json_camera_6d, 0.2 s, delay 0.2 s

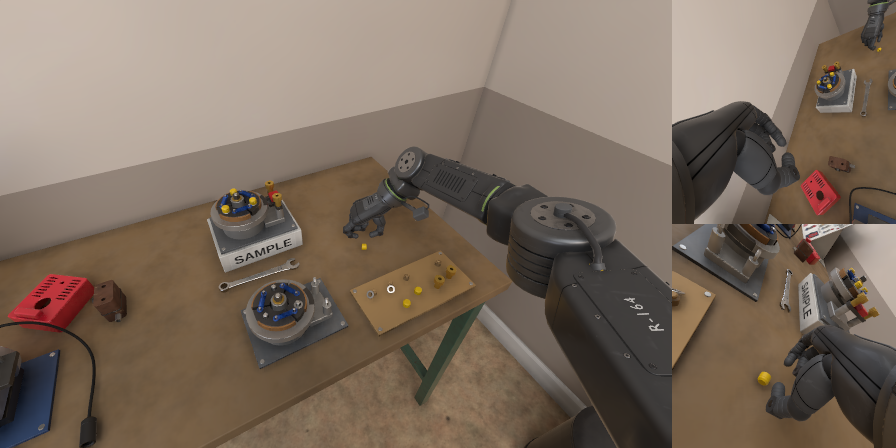R 63 31 715, 0 69 72, -100 7 -7, 13, tips 14 21 91, 14 58 92, 5 37 62, -8 34 56, -18 33 50. L -442 -55 317, 0 73 68, -28 66 -70, 4, tips 15 -27 91, 15 -51 91, 6 -36 63, -8 -34 55, -18 -33 50. Base. Camera 543, 0 -73 -68
{"right": {"position": [0.063, 0.031, 0.715], "rotation": [0.096, 0.721, -0.686, -0.995, 0.066, -0.070], "gripper": 0.013, "thumb": [0.014, 0.021, 0.091], "index": [0.014, 0.058, 0.092], "middle": [0.005, 0.037, 0.062], "ring": [-0.008, 0.034, 0.056], "little": [-0.018, 0.033, 0.050]}, "left": {"position": [-0.442, -0.055, 0.317], "rotation": [0.961, 0.187, -0.203, -0.276, 0.658, -0.700], "gripper": 0.004, "thumb": [0.015, -0.027, 0.091], "index": [0.015, -0.051, 0.091], "middle": [0.006, -0.036, 0.063], "ring": [-0.008, -0.034, 0.055], "little": [-0.018, -0.033, 0.050]}, "base": [0.000, 0.000, 0.000]}

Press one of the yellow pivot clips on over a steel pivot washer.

{"right": {"position": [0.066, 0.023, 0.708], "rotation": [-0.110, 0.650, -0.752, -0.994, -0.080, 0.076], "gripper": 0.013, "thumb": [0.014, 0.021, 0.091], "index": [0.014, 0.058, 0.092], "middle": [0.005, 0.037, 0.062], "ring": [-0.008, 0.034, 0.055], "little": [-0.018, 0.033, 0.050]}, "left": {"position": [-0.442, -0.055, 0.317], "rotation": [0.961, 0.187, -0.203, -0.276, 0.658, -0.700], "gripper": 0.004, "thumb": [0.015, -0.028, 0.091], "index": [0.015, -0.051, 0.091], "middle": [0.006, -0.036, 0.062], "ring": [-0.008, -0.034, 0.055], "little": [-0.017, -0.033, 0.049]}, "base": [0.000, 0.000, 0.000]}
